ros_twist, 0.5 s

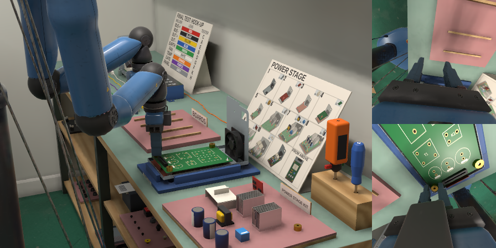R 344 68 67, 0 0 -100, -37 -93 0, 23. L 368 252 137, 0 0 -100, 100 0 0, 50. Base. Camera -138 -1462 704, 33 88 -33, 93 -36 -3

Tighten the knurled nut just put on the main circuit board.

right_twist: {linear: {x: -0.002, y: 0.000, z: 0.001}, angular: {x: 0.00, y: 0.00, z: 2.23}}
right_gripper: {position: 0.023}
left_twist: {linear: {x: 0.000, y: 0.000, z: 0.000}, angular: {x: 0.00, y: 0.00, z: 0.00}}
left_gripper: {position: 0.050}
cmd_vel: {linear: {x: 0.000, y: 0.000}, angular: {z: 0.000}}
